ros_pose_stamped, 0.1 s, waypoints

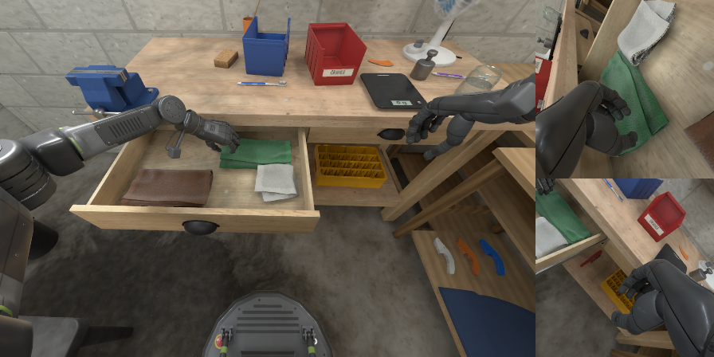R 437 -318 981, 0 1 -100, 96 29 0, 30, tips 15 24 125, 21 69 126, 4 69 126, -13 70 122, -27 72 109. L 623 147 779, 34 -1 -94, 1 100 0, 27, tips 15 -26 124, 21 -68 125, 4 -68 125, -13 -69 121, -28 -71 109. Base. Head 0 46. Camera 144 -1 1270, 59 0 -81, 0 -100 0
right_pose: {position: {x: 0.4374, y: -0.3178, z: 0.9814}, orientation: {x: -0.595, y: -0.804, z: -0.003, w: 0.002}}
right_gripper: {position: 0.0299}
right_thumb: {thumb_x: 0.0148, thumb_y: 0.0242, thumb_z: 0.1248}
right_index: {index_x: 0.0208, index_y: 0.0691, index_z: 0.1256}
right_middle: {middle_x: 0.0039, middle_y: 0.0692, middle_z: 0.1255}
right_ring: {ring_x: -0.0130, ring_y: 0.0701, ring_z: 0.1218}
right_little: {little_x: -0.0274, little_y: 0.0718, little_z: 0.1092}
left_pose: {position: {x: 0.6226, y: 0.1470, z: 0.7785}, orientation: {x: 0.005, y: 0.985, z: -0.002, w: 0.173}}
left_gripper: {position: 0.0275}
left_thumb: {thumb_x: 0.0152, thumb_y: -0.0259, thumb_z: 0.1242}
left_index: {index_x: 0.0207, index_y: -0.0683, index_z: 0.1253}
left_middle: {middle_x: 0.0039, middle_y: -0.0684, middle_z: 0.1250}
left_ring: {ring_x: -0.0127, ring_y: -0.0687, ring_z: 0.1214}
left_little: {little_x: -0.0280, little_y: -0.0707, little_z: 0.1094}
base: {forward: 0.0000, left: 0.0000, turn_left: 0.000}
head: {pan: 0.001, tilt: 0.799}

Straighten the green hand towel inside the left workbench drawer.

right_pose: {position: {x: 0.4374, y: -0.3190, z: 0.9808}, orientation: {x: -0.597, y: -0.802, z: -0.001, w: 0.000}}
right_gripper: {position: 0.0306}
right_thumb: {thumb_x: 0.0147, thumb_y: 0.0239, thumb_z: 0.1250}
right_index: {index_x: 0.0207, index_y: 0.0690, index_z: 0.1256}
right_middle: {middle_x: 0.0039, middle_y: 0.0691, middle_z: 0.1256}
right_ring: {ring_x: -0.0130, ring_y: 0.0702, ring_z: 0.1218}
right_little: {little_x: -0.0279, little_y: 0.0719, little_z: 0.1092}
left_pose: {position: {x: 0.6307, y: 0.1429, z: 0.7559}, orientation: {x: 0.004, y: 0.985, z: 0.000, w: 0.171}}
left_gripper: {position: 0.0271}
left_thumb: {thumb_x: 0.0149, thumb_y: -0.0256, thumb_z: 0.1242}
left_index: {index_x: 0.0207, index_y: -0.0685, index_z: 0.1253}
left_middle: {middle_x: 0.0039, middle_y: -0.0685, middle_z: 0.1253}
left_little: {little_x: -0.0279, little_y: -0.0715, little_z: 0.1094}
base: {forward: 0.0000, left: 0.0003, turn_left: 0.001}
head: {pan: -0.002, tilt: 0.798}
